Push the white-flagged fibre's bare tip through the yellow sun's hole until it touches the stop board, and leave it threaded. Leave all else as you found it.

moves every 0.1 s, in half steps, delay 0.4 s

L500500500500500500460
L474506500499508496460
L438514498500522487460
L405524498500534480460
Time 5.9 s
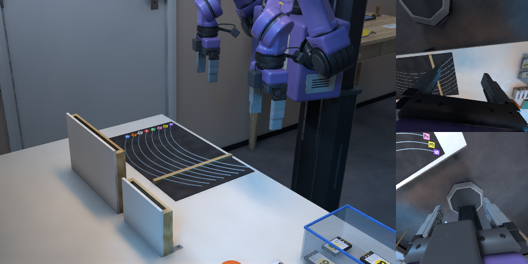C524 R507618621500600500465500594094e516528697 L541609513500600500535500406094e565525588

L389532498499542476460
L389538498499544476485e427552471
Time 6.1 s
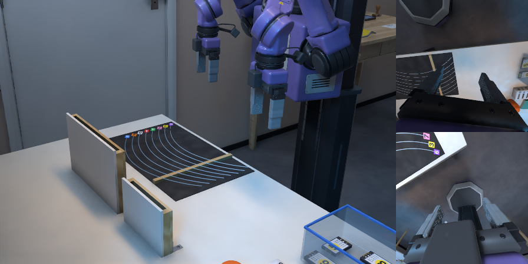C524 R507618621500600500465500594094e516528697 L541609513500600500535500406067e565525588

L396542497499544476500e428558472
L405548498499544476500e431562473
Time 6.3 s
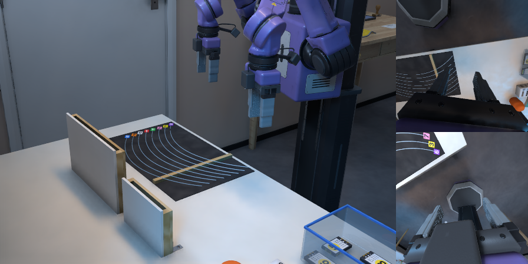C524 R508618621500600500465500594094e516528697 L536610513504600500529499404039e563526587

L412554498499546476500e435566472
L419560497499546476500e439568474
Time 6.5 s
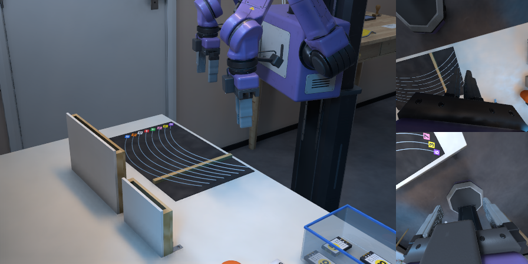C524 R507618621500600500465500594094e516528697 L526613512511599499517497401008e558529584

L428564495499546476500e442572477
L436570496499544476500
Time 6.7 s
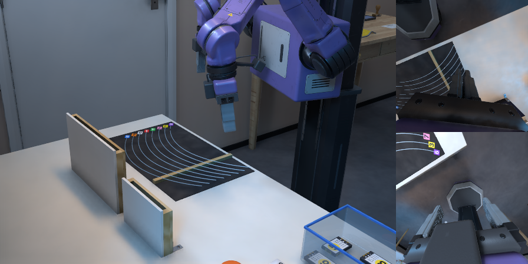C524 R507618621500600500465500594094e516528697 L518616512518598497504496400008e551533582

L445574495499544476500
L459562496498534481500
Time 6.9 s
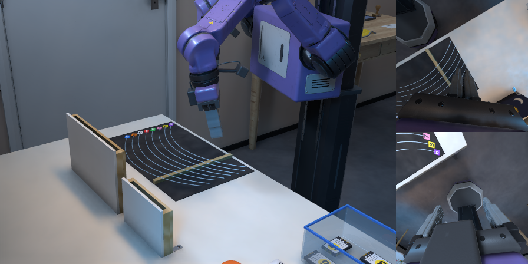C524 R507618621500600500465500594094e516528697 L511620512524597494491496400008e546538579

L476538496499522488500
hold
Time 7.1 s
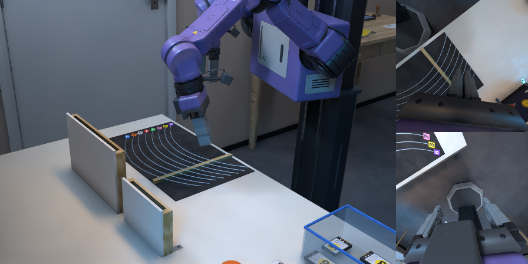C524 R507618621500600500465500594094e516528697 L505625511530595491479497402008e541544577

hold
hold
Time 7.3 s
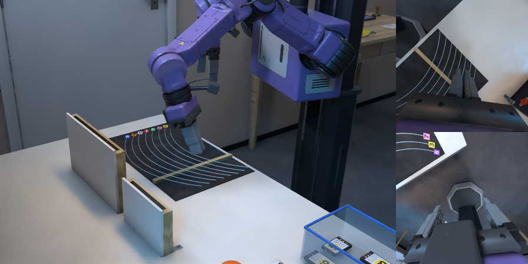C524 R507618621500600500465500594094e516528697 L501631511536593487467499406008e537550575

hold
L505516496
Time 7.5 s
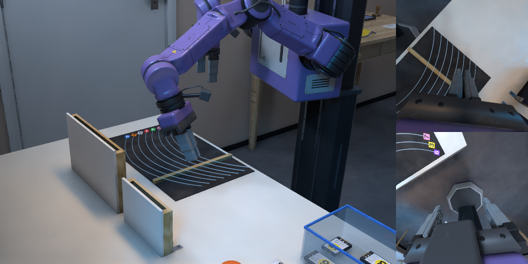C524 R507618621500600500465500594094e516528697 L499635510538591484461500408008e535555574

L512530493
L517544489
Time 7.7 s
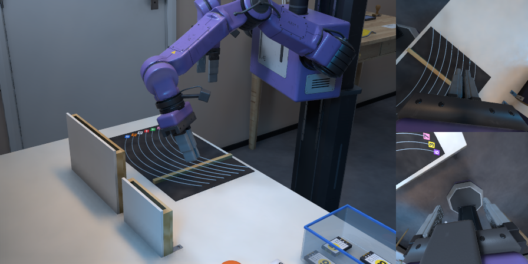C524 R507618621500600500465500594094e516528697 L499635510538591484461500408008e534555574

L519546488500498500500
L518544491
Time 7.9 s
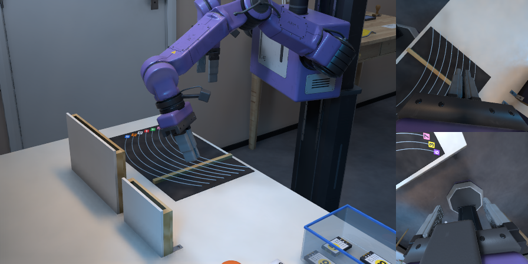C524 R507618621500600500465500594094e516528697 L499635510538591484461500408008e534555574

L515540493
L512532496
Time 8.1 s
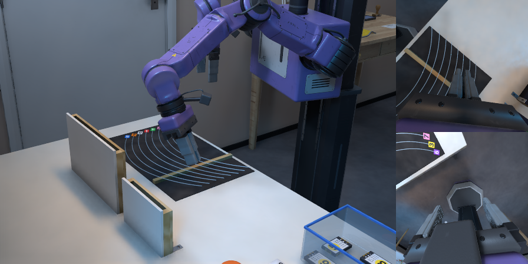C524 R507618621500600500465500594094e516528697 L500637510538591484461500408008e534556574

L508526497
L504518499
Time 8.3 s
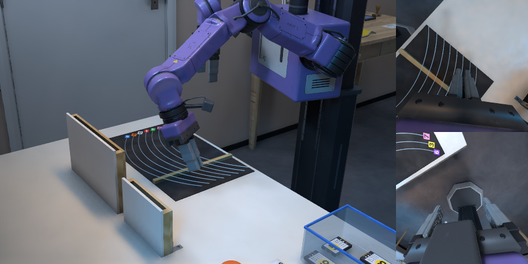C524 R507618621500600500465500594094e516528697 L501641509538591484461500408008e534557573

hold
L500504500
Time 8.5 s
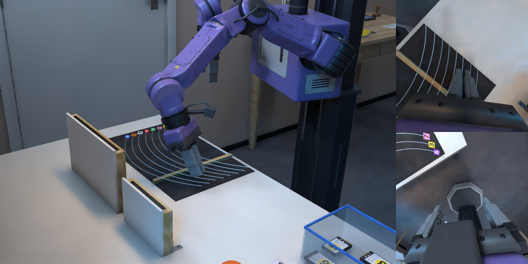C524 R507618621500600500465500594094e516528697 L502644508538591484461500408008e533558573

hold
L500500500500500500492
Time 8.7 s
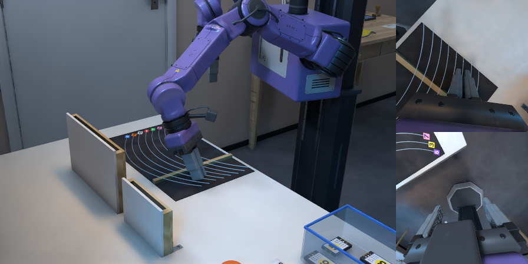C524 R507618621500600500465500594094e516528697 L503647508538591484461500408008e533559572

hold
hold
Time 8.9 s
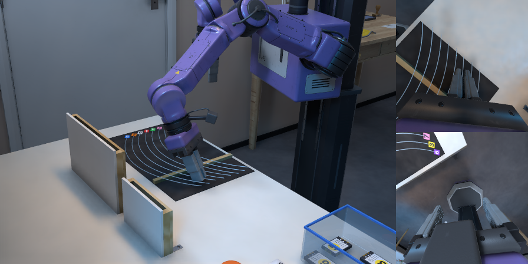C524 R507618621500600500465500594094e516528697 L503647508538591484461500408008e533559572

hold
L500498500
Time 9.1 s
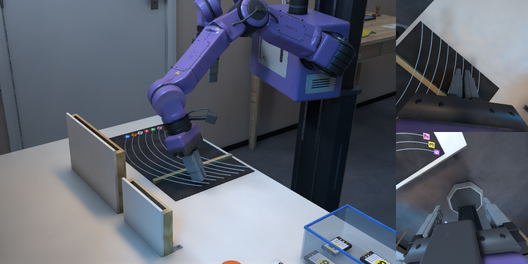C524 R507618621500600500465500594094e516528697 L503648508538591484461500408008e533559572

L500486500
L500470500
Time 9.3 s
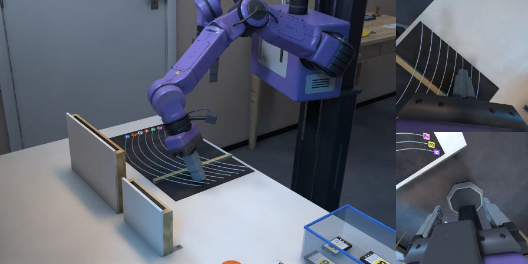C524 R507618621500600500465500594094e516528697 L503648508538591484461500408000e533559572

L500446500
L501430502e513468513
L501440502
hold
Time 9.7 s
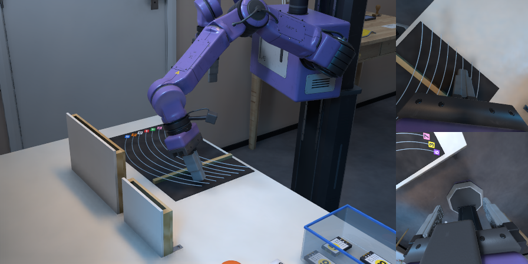C524 R507618621500600500465500594094e516528697 L503647508538591484461500408000e533559572

L502488499500500500500
hold
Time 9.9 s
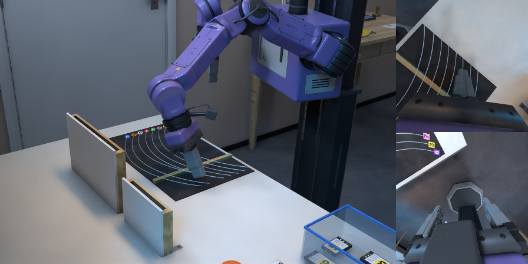C524 R507618621500600500465500594094e516528697 L503644508538591484461500408000e533557572

hold
L500498500
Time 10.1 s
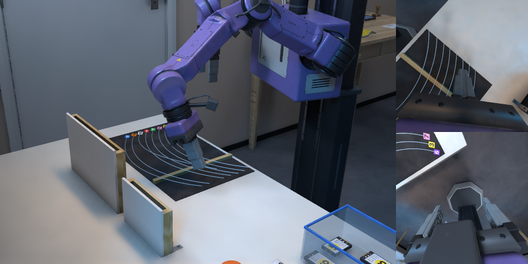C524 R507618621500600500465500594094e516528697 L503638508538591484461500408000e535555574

L500480500
L500446500500502500500
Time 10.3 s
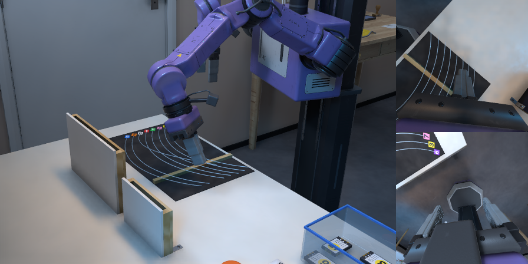C524 R507618621500600500465500594094e516528697 L503636508538591484461500408000e535554574

L500408500500506500500
L500380500498512501500
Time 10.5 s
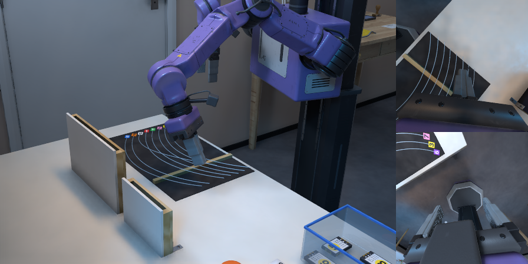C524 R507618621500600500465500594094e516528697 L503636508538591484461500408000e535554574

L500364500498518501500e536448520
L500358500498522501500e537450522
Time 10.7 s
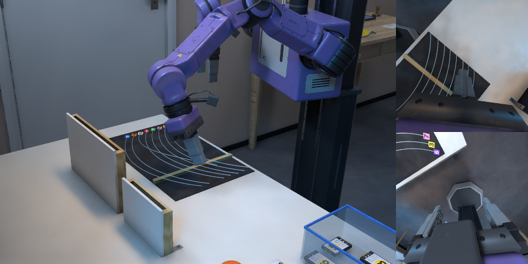C524 R507618621500600500465500594094e516528697 L503636508538591484461500408000e535554574

L500356497500528500500e538452519
L502358496500534500500e538454513
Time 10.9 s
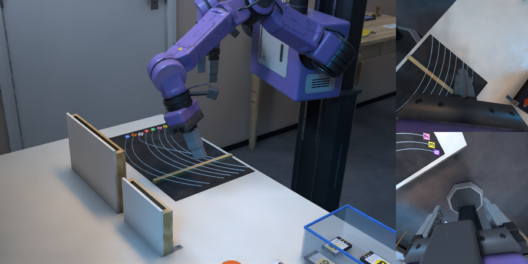C524 R507618621500600500465500594094e516528697 L503630508537591484461500408000e537551574

L501366489500540500500
L502376483497544500500
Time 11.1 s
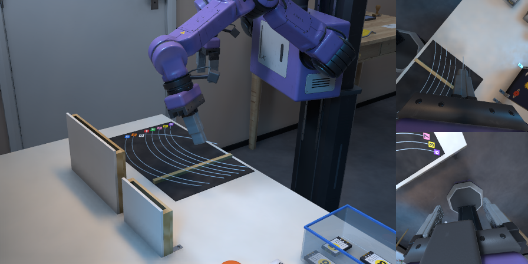C524 R507618621500600500465500594094e516528697 L503619508536591482456499410000e539546576

L503394475497546500500
L504414466498548501500
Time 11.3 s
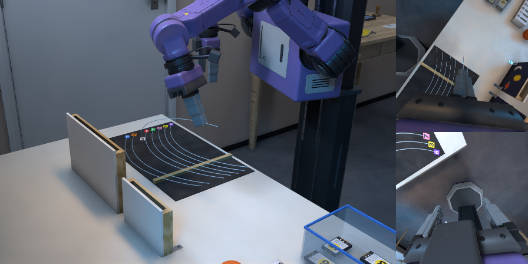C524 R507618621500600500465500594094e516528697 L503608508534592479450499413000e542542578

L505440458498550501500
L505466451498550501500
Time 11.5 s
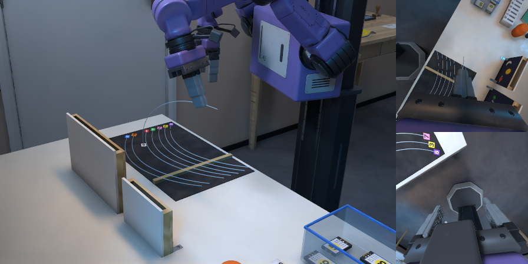C524 R507618621500600500465500594094e516528697 L503596507532592475441499419000e546539579

L505486445498550501500
L506496442497550502500
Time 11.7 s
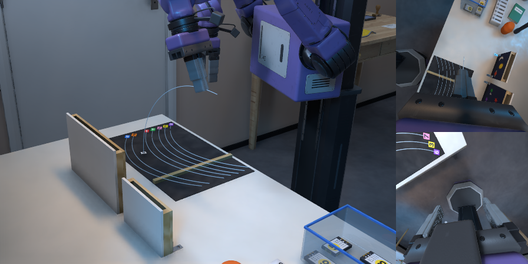C524 R507618621500600500465500594094e516528697 L503587505528591471431498427000e549536579

L506500439498550504500
L508500435498550504500
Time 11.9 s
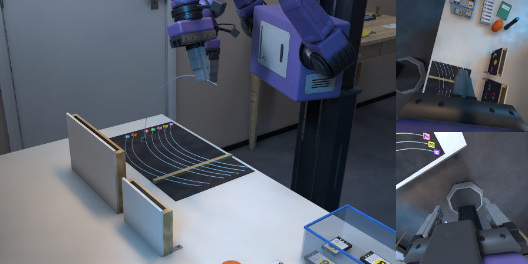C524 R507618621500600500465500594094e516528697 L504581502524591467422498437000e552533578

L508500433500552503500
L506500429500552503500
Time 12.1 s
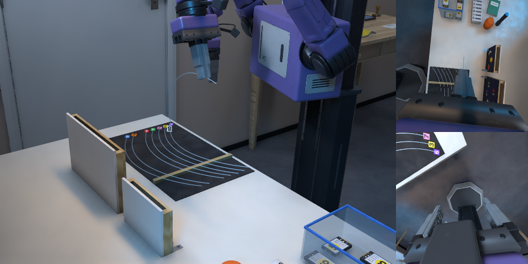C524 R507618621500600500465500594094e516528697 L504579498519591464414497449000e554532576

L506500429500552503500e532496450
L508500428498550504500e532500447
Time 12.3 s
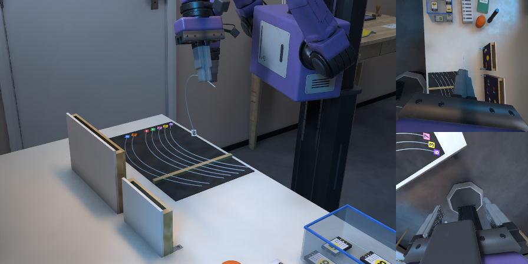C524 R507618621500600500465500594094e516528697 L505579493513591461408497462000e557530574

L508498428498550504500
L509498430498550504500
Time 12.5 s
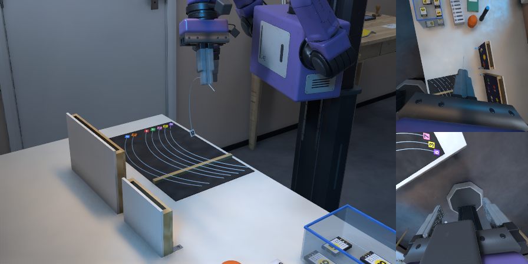C524 R507618621500600500465500594094e516528697 L505579488506591460403496475000e560529571

L507498431500550503500
L507502434500550503500
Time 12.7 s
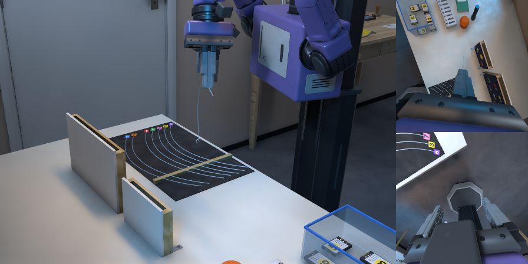C524 R507618621500600500465500594094e516528697 L506579482500592460401495490000e563529566

L506500437500550503500
L506500442500550503500
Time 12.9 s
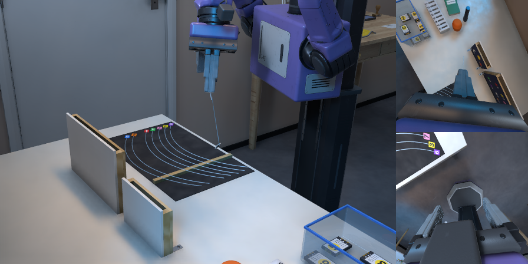C524 R507618621500600500465500594094e516528697 L506579476493591460400494504000e565529562

L507500447500550503500
L506500452500550503500
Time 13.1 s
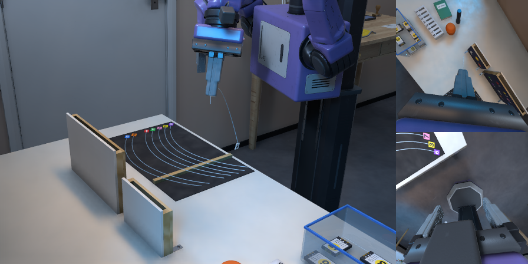C524 R507618621500600500465500594094e516528697 L507579471487591461402493518000e569530556

L505504458500550503500
L503514465501550504500
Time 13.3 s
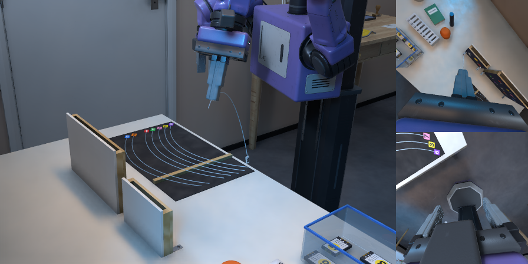C524 R507618621500600500465500594094e516528697 L508579466481591464405493531000e571532550

L500530474501548504500
L498548484499546506500
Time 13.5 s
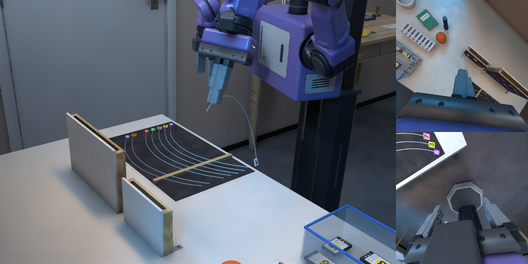C524 R507618621500600500465500594094e516528697 L508579461476591467411492544000e574535545

L495570496498540507500e538526461
L487588510498534507500e561532458
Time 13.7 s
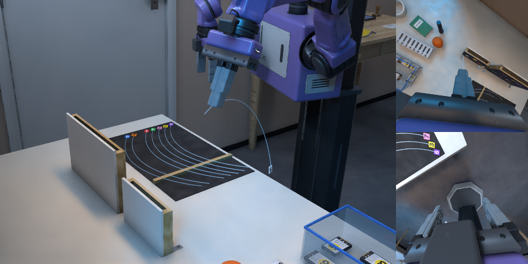C524 R507618621500600500465500594094e516528697 L509579458471591471418492557000e575538540

L479602522496526508500e566536454
L470610526496520508500e558542457
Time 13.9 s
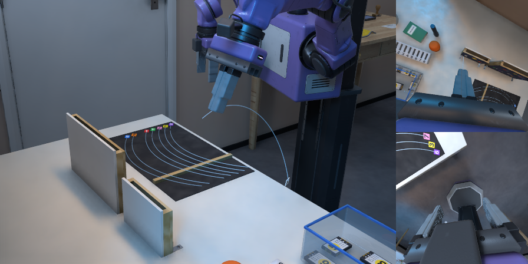C524 R507618621500600500465500594094e516528697 L509581455466591476427491567000e577542535

L461616528493512508500e539542465
L454620528493506508500e518540471
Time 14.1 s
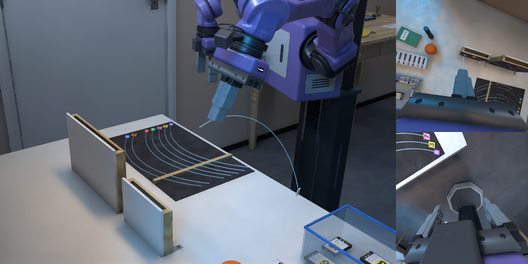C524 R507618621500600500465500594094e516528697 L508586454462590480436490576000e579544533

L450622526495502509500e500538477
L448620525496502508500e485538481
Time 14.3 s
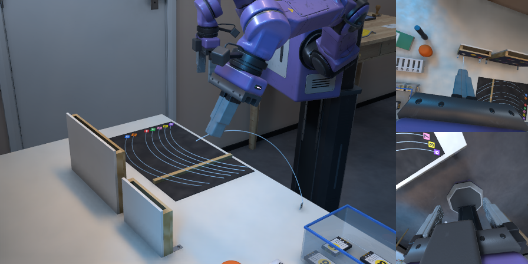C524 R507618621500600500465500594094e516528697 L507594455459590483442489581000e584547529

L450614524496500508500e476540483
L452602520e471542485
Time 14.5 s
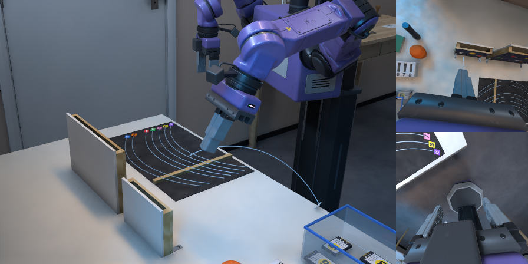C524 R507618621500600500465500594094e516528697 L504604457456588483446489584000e588551526

L457586516496498505500
L461568512
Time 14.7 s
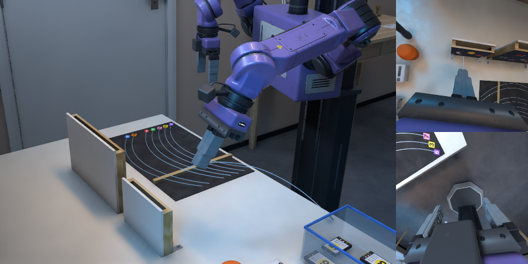C524 R507618621500600500465500594094e516528697 L500613459454587482447490584000e588554524

L471548508498500504500
L477528503e484522495
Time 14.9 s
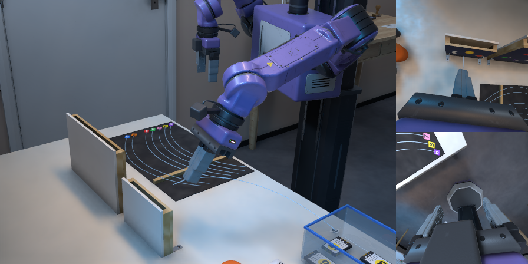C524 R507618621500600500465500594094e516528697 L496623461453586481448490585000e586557522

Le495518494
hold
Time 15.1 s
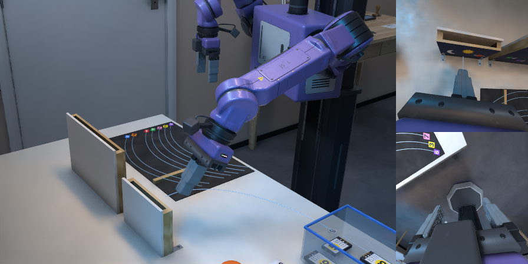C524 R507618621500600500465500594094e516528697 L492630463451585480448490585000e584560521

hold
hold
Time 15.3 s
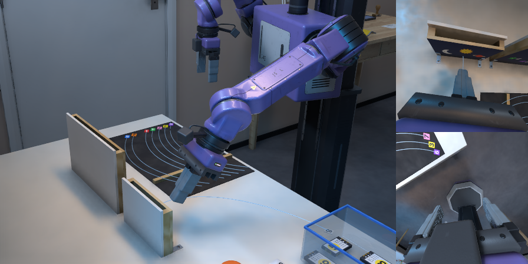C524 R507618621500600500465500594094e516528697 L489635464451585480448490585000e581562521

hold
L496498501
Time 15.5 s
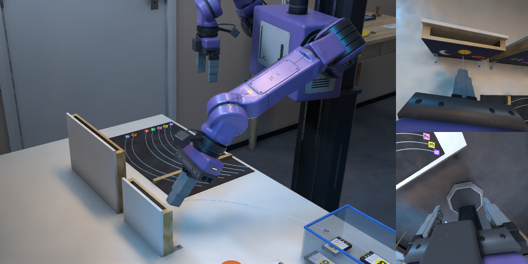C524 R507618621500600500465500594094e516528697 L488637464450584480448490585000e581564521

L491496502
L490496500e494506499
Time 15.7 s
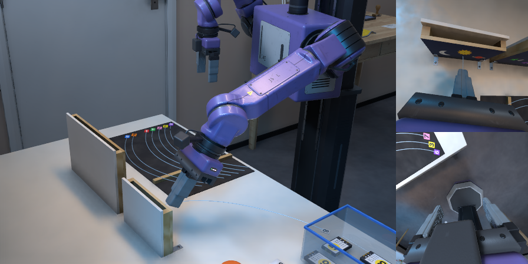C524 R507618621500600500465500594094e516528697 L488637463450584480448490585000e581564520

L489496499e495512496
L491498495e498518494
L489500493e494518495
